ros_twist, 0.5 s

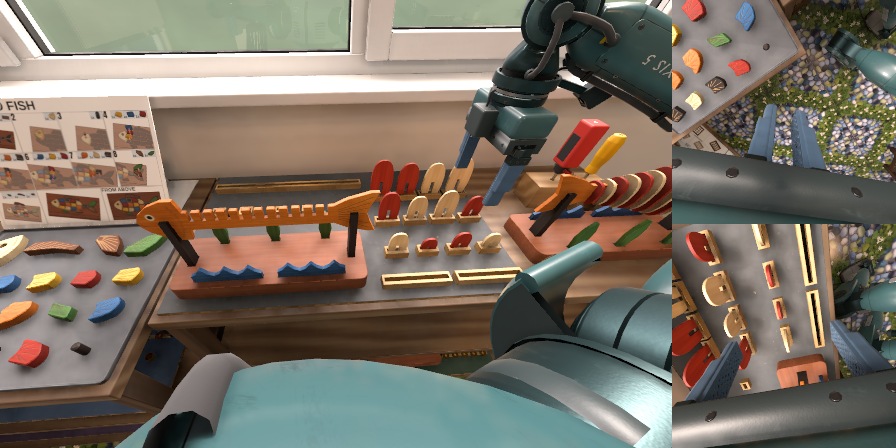R 318 -381 943, 0 0 -100, -94 35 0, 93. L 343 310 990, 1 1 -100, -92 -39 -1, 17. Base. Head -24 45. Camera 104 -33 1173, 65 -29 -71, -41 -91 0

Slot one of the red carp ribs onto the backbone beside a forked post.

right_twist: {linear: {x: 0.024, y: 0.000, z: -0.204}, angular: {x: 0.01, y: 0.01, z: 0.01}}
right_gripper: {position: 0.031}
left_twist: {linear: {x: 0.000, y: 0.000, z: 0.000}, angular: {x: 0.00, y: 0.00, z: 0.00}}
left_gripper: {position: 0.017}
cmd_vel: {linear: {x: 0.000, y: 0.000}, angular: {z: 0.000}}
head: {pan: 0.00, tilt: 0.00}
